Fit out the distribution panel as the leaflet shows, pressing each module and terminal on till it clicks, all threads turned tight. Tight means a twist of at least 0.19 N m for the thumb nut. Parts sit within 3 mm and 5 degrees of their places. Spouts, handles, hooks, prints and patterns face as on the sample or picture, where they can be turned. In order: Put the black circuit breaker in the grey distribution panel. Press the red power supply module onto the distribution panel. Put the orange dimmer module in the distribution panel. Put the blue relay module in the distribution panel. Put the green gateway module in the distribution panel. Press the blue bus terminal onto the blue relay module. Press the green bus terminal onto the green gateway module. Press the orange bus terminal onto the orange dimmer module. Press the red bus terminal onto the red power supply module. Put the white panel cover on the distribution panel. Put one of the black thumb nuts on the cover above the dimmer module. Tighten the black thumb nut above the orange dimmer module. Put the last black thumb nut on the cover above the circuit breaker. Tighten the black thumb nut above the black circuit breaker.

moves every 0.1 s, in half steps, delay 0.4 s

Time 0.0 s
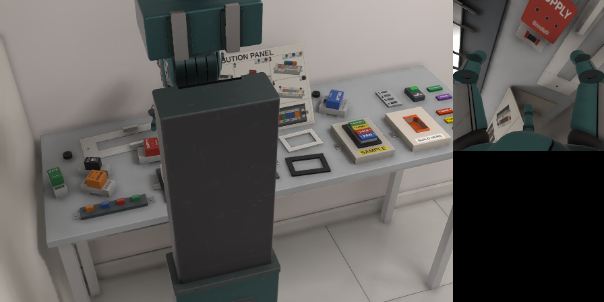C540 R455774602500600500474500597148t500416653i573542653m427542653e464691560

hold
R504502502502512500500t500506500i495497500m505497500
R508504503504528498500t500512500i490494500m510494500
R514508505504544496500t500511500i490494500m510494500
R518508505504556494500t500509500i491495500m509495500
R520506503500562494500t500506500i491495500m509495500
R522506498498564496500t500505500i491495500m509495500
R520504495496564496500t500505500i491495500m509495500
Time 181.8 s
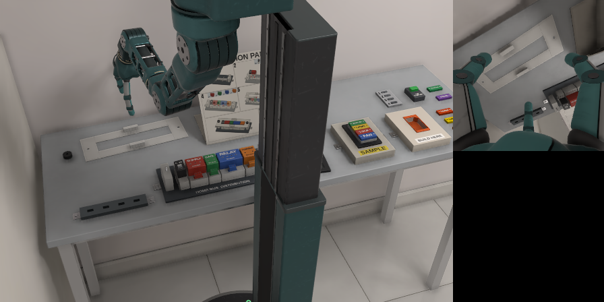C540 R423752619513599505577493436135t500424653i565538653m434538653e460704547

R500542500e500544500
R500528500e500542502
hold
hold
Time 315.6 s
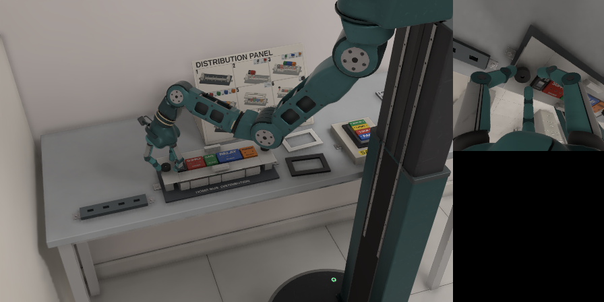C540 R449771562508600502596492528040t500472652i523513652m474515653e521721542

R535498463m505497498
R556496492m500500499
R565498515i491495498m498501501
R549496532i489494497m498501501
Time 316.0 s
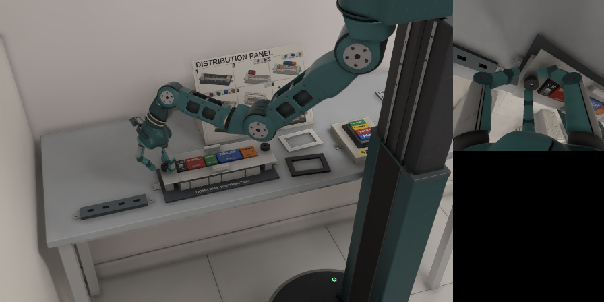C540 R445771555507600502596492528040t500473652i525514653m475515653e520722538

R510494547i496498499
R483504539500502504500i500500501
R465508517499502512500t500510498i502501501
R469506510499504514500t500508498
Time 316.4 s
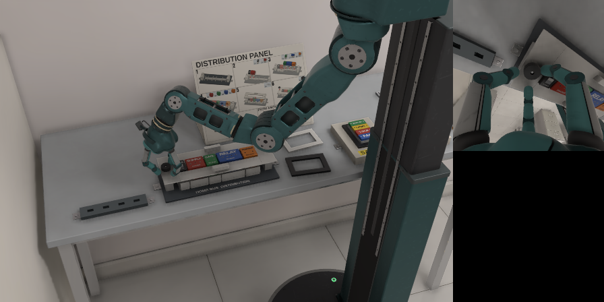C540 R453771555507600502596493528040t500470653i525514653m477513652e527726538

R486502503497504508500t500504499
Rt500499500
R499498490
hold
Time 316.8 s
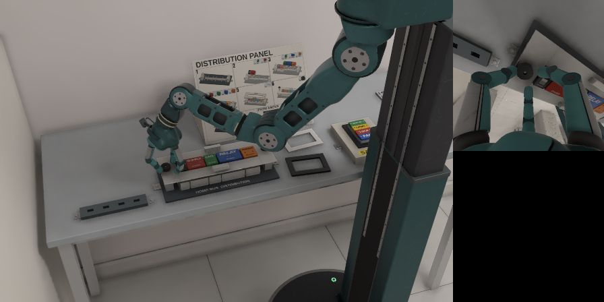C540 R450771558502600501596498529038t500472653i524514653m476514652e526725539

R506500504504498494500
R520496523505498486500
R506494528505498486500
R478498524503500492500
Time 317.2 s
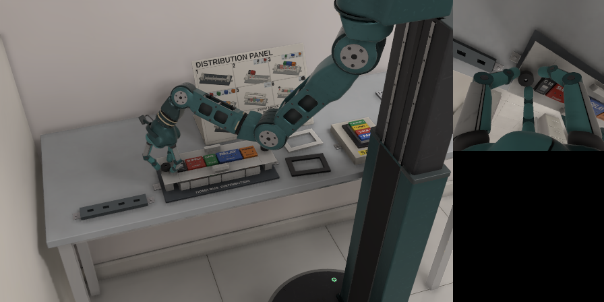C540 R449771558500600500596500527038t500473652i524514653m476514652e527726539

R458502503t500504499
R452504477
R463504455
R482502443m509495498
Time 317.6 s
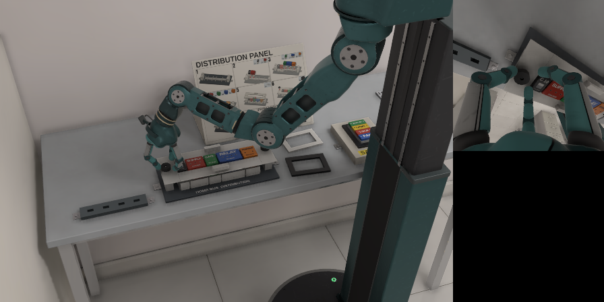C540 R450771561507600503596492528040t500470653i524514653m476514652e522722541

R516502451m507496498
R544498469m502499499
R562498491i496498498
R573498513i491495497m499501500
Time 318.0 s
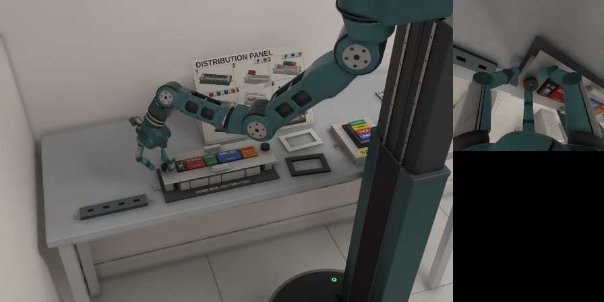C540 R443771557508600503596492528041t500473652i524514653m473515653e518720538

R554498528i487493496
R514494547
R475502548t500501500i499499500
R451504546t500505499
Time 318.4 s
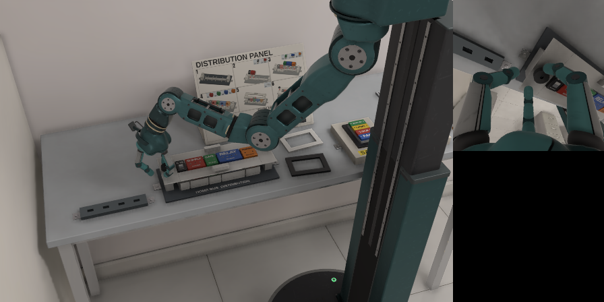C540 R449771553507600503595492529044t500473652i532518654m477513652e526726536

R442506534i502501501
R453508491t500502499
R469504460
R485504435m512493498
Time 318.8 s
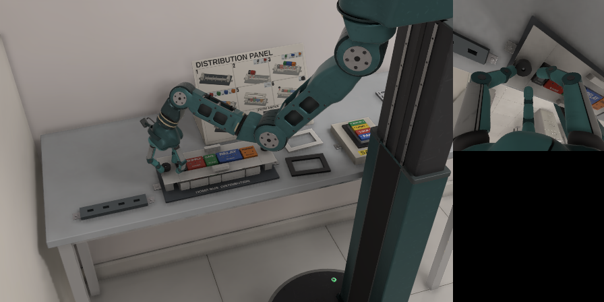C540 R451770558507600503595492529039t500470653i522513652m476514652e523723541

R510502443t500499500m511494498
R540500465m503498499
R558498492m499500500
R567500513i488493497
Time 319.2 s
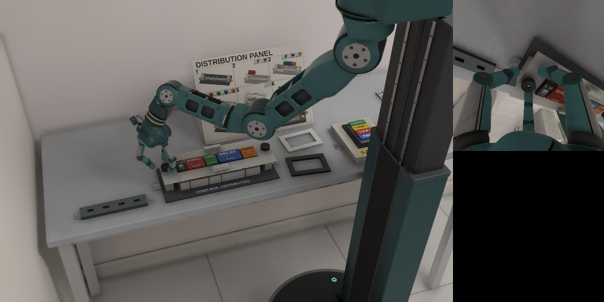C540 R444771557508600502596492528041t500473652i523514652m472516653e518720539

R552498528i486492496
R511496545
R475502548i499500500
R451504546t500505499i502501501
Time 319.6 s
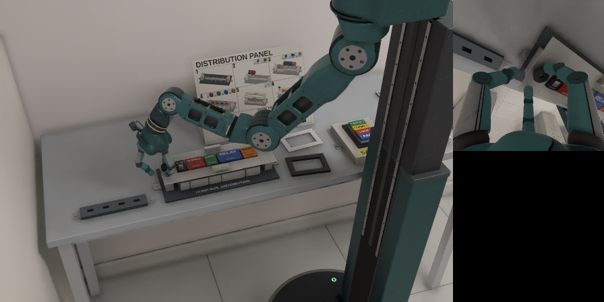C540 R449771553507600503595492529044t500472652i532518654m477513652e526726536

R442504534t500505499
R451506492t500503500i502501501
R469504460t500501500
R485504435t500499500m512493498
